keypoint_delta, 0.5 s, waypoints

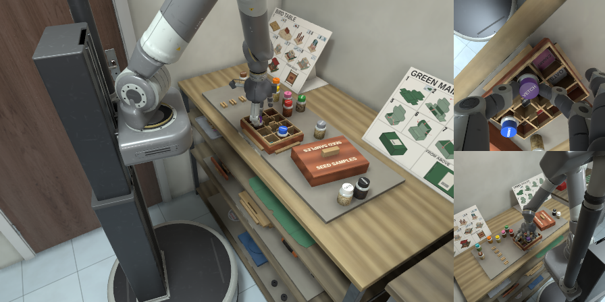R 96 686 984, 3 100 8, 28 -9 96, 26, tips 0 -26 175, 30 95 177, 0 23 177, -30 95 176. Base. Camera 1633, -2 65 76, 100 3 0

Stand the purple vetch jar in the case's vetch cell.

R499506499498502489505500513t500493500i500507496m500507500r500507496 B500500500
